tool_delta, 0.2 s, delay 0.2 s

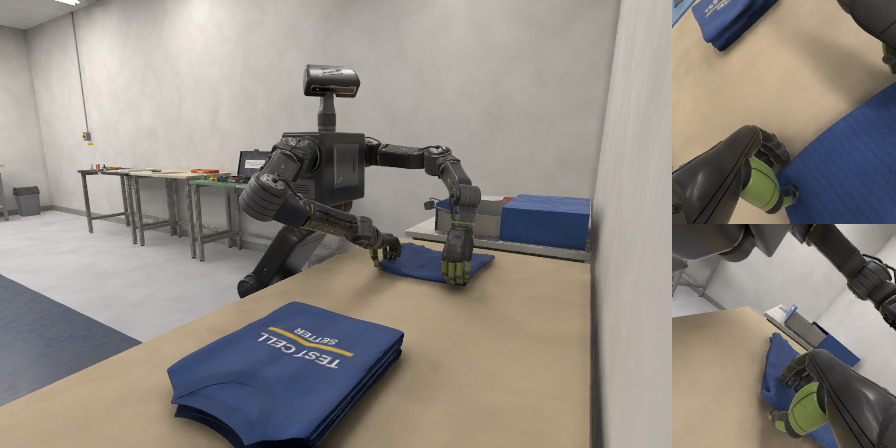R 147 364 1160, 21 91 35, 50 -41 76, 37, tips 15 21 124, 21 73 125, 4 73 125, -12 72 122, -28 75 109. L 335 366 1046, 22 91 35, 50 -41 77, 36, tips 15 -21 124, 21 -72 125, 4 -72 126, -13 -73 121, -27 -75 109. Base. Camera 1202, 0 21 98, 100 0 0

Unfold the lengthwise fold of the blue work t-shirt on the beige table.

R501516465506500500500t500500500i500501500m500500500r500500500l500500500 L500516464509500500499t500500500i500499500m500500500r500501500l500500500 B500500500
